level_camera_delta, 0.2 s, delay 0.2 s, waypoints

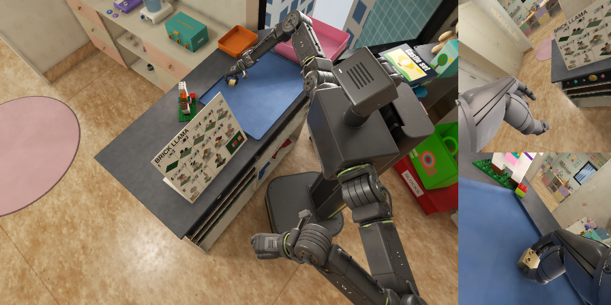R -48 1139 1009, 0 100 -1, -97 0 24, 26, tips 13 19 104, 19 58 105, 5 58 105, -8 34 54, -18 33 48. L 58 796 100, 0 100 0, 99 0 -11, 30, tips 13 -10 104, 12 -69 105, 5 -37 63, -8 -34 55, -17 -32 50. Base. Camera 1157, -5 89 45, 100 6 0

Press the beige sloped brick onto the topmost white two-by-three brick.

R500460500500500500485t503529489i498484495m500485494r500500496l500500496 L500500500500500500501t499500501i500500500m500500500r500500499l500500500 B500500500
